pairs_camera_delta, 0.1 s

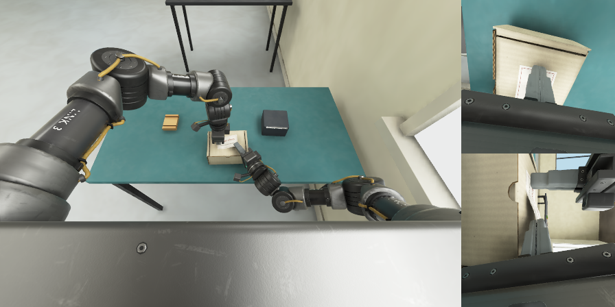R 28 -33 735, -51 -67 53, -21 -50 -84, 0. L -53 -52 750, -5 46 88, -3 -89 46, 0. Base. Head 0 60. Camera 716, 0 -50 -87

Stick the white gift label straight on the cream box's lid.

R: position x=+0 y=-1 z=-1 rotation rx=-0.5 ry=-0.1 rz=-0.2 grip=+10 | L: position x=-1 y=+3 z=+5 rotation rx=-0.2 ry=-0.1 rz=+0.1 grip=+4 | base forward=+0 left=+0 turn_left=+0.0
